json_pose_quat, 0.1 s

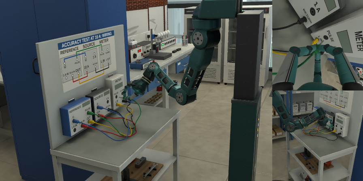R 576 -110 930, 79 -4 -61, 26 -88 39, 10, tips 0 -14 150, 10 6 151, -13 7 151. Base. Camera -275 1485 1535, 42 -86 -30, -90 -43 -5
{"arm": {"position": [0.576, -0.110, 0.930], "rotation": [0.124, 0.873, 0.210, 0.422], "gripper": 0.010, "thumb": [0.000, -0.014, 0.150], "index": [0.010, 0.006, 0.151], "middle": [-0.013, 0.007, 0.151]}, "base": [0.000, 0.000, 0.000]}

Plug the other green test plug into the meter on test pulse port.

{"arm": {"position": [0.579, -0.111, 0.929], "rotation": [0.125, 0.874, 0.209, 0.421], "gripper": 0.009, "thumb": [0.000, 0.008, 0.136], "middle": [0.016, -0.010, 0.128]}}
